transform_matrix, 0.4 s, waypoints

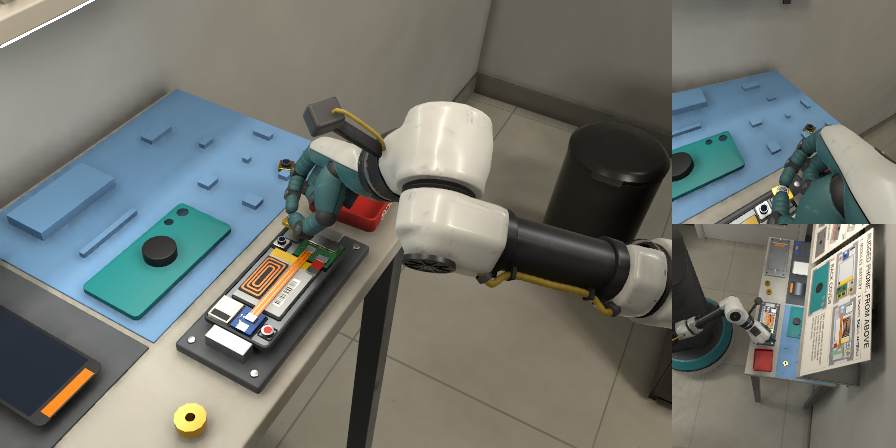R 466 -406 42, 48 17 -86, 34 -94 0, 1, tips 18 33 107, 19 55 109, 6 44 64, -10 41 57, -22 41 52. Base. Camera 352 128 548, 9 -72 -68, -98 -17 5
matrix: 0.809 0.335 0.484 0.466 0.287 -0.942 0.173 -0.406 0.514 -0.001 -0.858 0.042; gripper: 0.001; thumb: 0.018 0.033 0.107; index: 0.019 0.055 0.109; middle: 0.006 0.044 0.064; ring: -0.010 0.041 0.057; little: -0.022 0.041 0.052
base: 0.000 0.000 0.000

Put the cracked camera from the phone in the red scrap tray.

matrix: 0.829 0.344 0.441 0.459 0.305 -0.939 0.158 -0.421 0.469 0.004 -0.883 0.043; gripper: 0.000; thumb: 0.018 0.038 0.104; index: 0.020 0.048 0.104; middle: 0.006 0.045 0.063; ring: -0.011 0.043 0.055; little: -0.022 0.042 0.051
